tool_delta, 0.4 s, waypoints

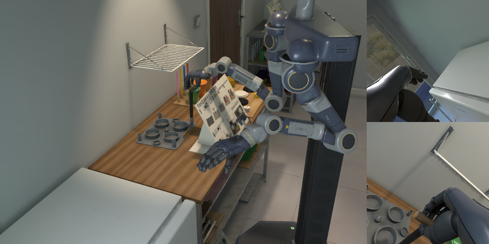R -3 761 1743, -33 93 18, -82 -38 43, 12, tips 16 32 124, 22 59 125, 5 60 125, -12 60 122, -28 57 110. L 68 723 986, -45 87 -21, 78 50 37, 96, tips 15 12 123, 21 -106 124, 4 -106 125, -13 -107 122, -28 -104 102. Base. Camera 1009, -2 48 88, 100 5 0

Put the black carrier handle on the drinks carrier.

R595550553500502498488t501517494i499489496m499497499r500497499l500500500 L500499501
